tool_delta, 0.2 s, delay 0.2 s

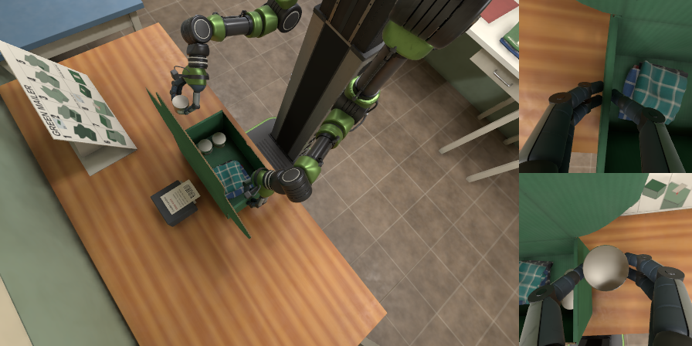R -181 747 497, -46 81 -36, -61 0 79, 47, tips 0 -32 145, 12 32 146, -12 32 146. L 65 824 187, -30 93 -23, -60 0 80, 5, tips 0 12 146, 12 -10 147, -12 -10 147. Base. Camera 934, 11 94 32, 99 -12 0

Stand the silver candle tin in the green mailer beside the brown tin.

R502513501499500501485t500516496i500486497m500486497 L501535500500500500495t500491497i500510496m500507497 B500500500
